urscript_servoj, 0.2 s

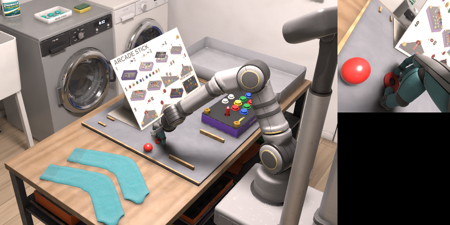R joints 15 24 30 114 -72 35 97, 522 35 8, 0 0 -100, 88 -47 0, 19, tips 13 17 90, 14 61 91, 5 36 62. Torso joints 500. Base. Camera -305 1063 1023, 50 -66 -55, -79 -61 1
servoj([0.2568, 0.4213, 0.5153, 1.9837, -1.2625, 0.6121, 1.6855])
rq_move(193)
set_thumb([0.013, 0.017, 0.090])
set_index([0.014, 0.061, 0.091])
set_middle([0.005, 0.036, 0.062])
set_torso([0.500])
set_base([0.000, 0.000, 0.0000])

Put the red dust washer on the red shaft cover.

servoj([0.2679, 0.4010, 0.5290, 1.9801, -1.2242, 0.6202, 1.6474])
rq_move(243)
set_thumb([0.014, 0.019, 0.090])
set_index([0.015, 0.056, 0.090])
set_middle([0.005, 0.036, 0.059])
